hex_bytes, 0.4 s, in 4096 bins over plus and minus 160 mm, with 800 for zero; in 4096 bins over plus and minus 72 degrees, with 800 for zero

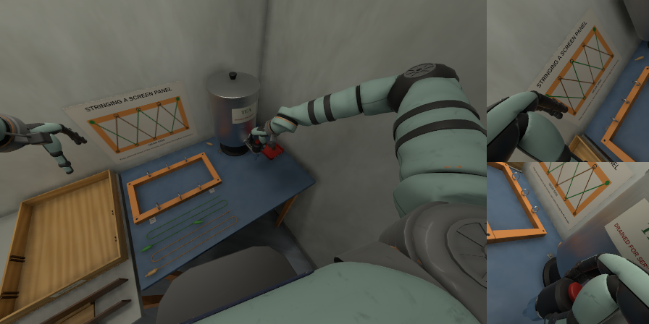R 65 499 484, 1 100 2, -77 -1 64, 36, tips 13 12 104, 20 61 105, 5 60 105. L -412 311 264, 0 100 0, 30 0 -95, 81, tips 13 10 103, 18 -89 104, 3 -90 105. Head -17 49. Camera 667, 1 79 62, 100 -2 0

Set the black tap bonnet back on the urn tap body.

807807825800800800BCF800800800800800800800800800800800800800800800000800800800800800800800800800800800
